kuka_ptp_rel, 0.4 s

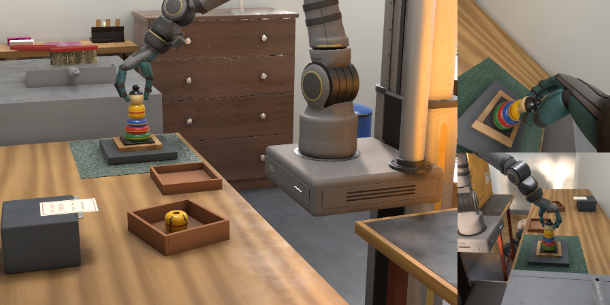R joints 72 4 45 113 18 32 -33, 465 -161 138, -1 0 -100, 99 -13 -1, 28, tips 13 19 105, 20 59 105, 5 60 105. Torso joints 450. Base. Camera 727 1408 449, -28 -92 -27, -96 30 0

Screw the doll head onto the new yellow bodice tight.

PTP_REL {A1 -9.70, A2 2.00, A3 0.89, A4 -1.44, A5 -44.76, A6 10.51, A7 71.15}
GRIP(13.0)
